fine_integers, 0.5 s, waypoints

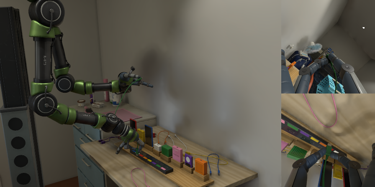R 447 -91 97, 33 34 -88, -88 44 -16, 53, tips 0 -13 144, 12 103 128, -12 11 143. L 491 -31 471, 40 -90 15, -74 -22 63, 46, tips 0 9 152, 12 -103 129, -12 -6 145. Base. Camera 161 -1550 748, 21 95 -23, 97 -23 -5
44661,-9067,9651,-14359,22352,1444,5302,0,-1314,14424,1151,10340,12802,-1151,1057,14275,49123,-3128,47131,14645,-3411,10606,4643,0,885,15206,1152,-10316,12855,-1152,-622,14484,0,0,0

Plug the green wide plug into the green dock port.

48355,-12880,10245,-12704,23774,-625,3812,0,1141,13085,1152,10364,12781,-1152,-1569,12826,53124,-7358,32813,17373,1515,5910,3175,0,17,14918,1151,-10377,12872,-1152,349,14025,-5,-12,-5
